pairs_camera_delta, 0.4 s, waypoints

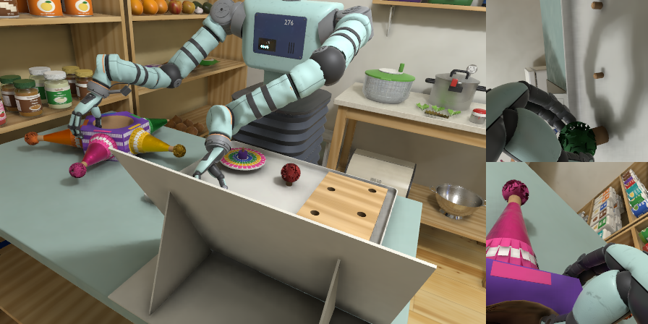R -455 -86 969, -6 89 45, -63 31 -71, 36, tips 13 16 104, 18 64 105, 4 64 105. L -64 83 772, 38 92 -11, 77 -24 59, 33, tips 13 -15 104, 17 -61 105, 3 -62 105. Base. Camera 470, 6 -89 -45

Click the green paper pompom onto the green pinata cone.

R: position x=-6 y=-3 z=+5 rotation rx=-0.4 ry=+5.6 rz=+2.6 grip=-15 thumb thumb_x=+1 thumb_y=+6 thumb_z=-1 index index_x=+0 index_y=-4 index_z=+0 middle middle_x=+0 middle_y=-2 middle_z=-1 | L: position x=+1 y=-9 z=-6 grip=-15 thumb thumb_x=+1 thumb_y=-7 thumb_z=-1 index index_x=+0 index_y=+3 index_z=-1 middle middle_x=+0 middle_y=+2 middle_z=-1 | base forward=+0 left=+0 turn_left=+0.0
